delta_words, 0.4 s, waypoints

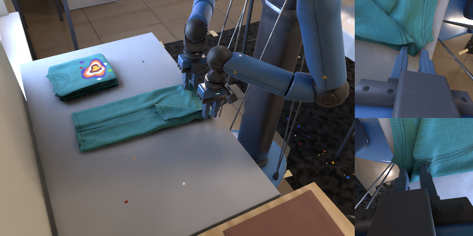R 47 807 989, -7 100 -3, -93 -7 -36, 24. L 111 807 828, -6 100 -3, 93 7 36, 24. Base. Camera 832, 0 71 71, 100 0 0

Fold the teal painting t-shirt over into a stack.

R left 10 up 43 near 3 tipnear 2 tipleft 4 open 6 L left 10 up 44 near 2 tipnear 2 tipleft 4 open 6 B500500500
